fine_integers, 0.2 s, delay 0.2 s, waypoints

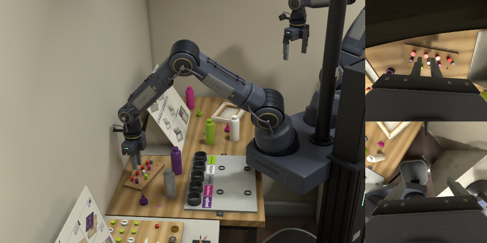R 301 -239 332, 0 0 -100, 0 -100 0, 110. L 405 539 64, 0 0 -100, 52 -85 0, 22. Base. Camera -768 1168 951, 71 -52 -48, -61 -79 -6
30110,-23947,33211,31404,-16,-18,11000,40476,53862,6395,30233,8522,-54,2200,0,0,0

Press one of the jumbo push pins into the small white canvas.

30220,-23869,33134,31410,-14,-8,11000,40569,53947,4467,30260,8507,9,2200,46,-3,5
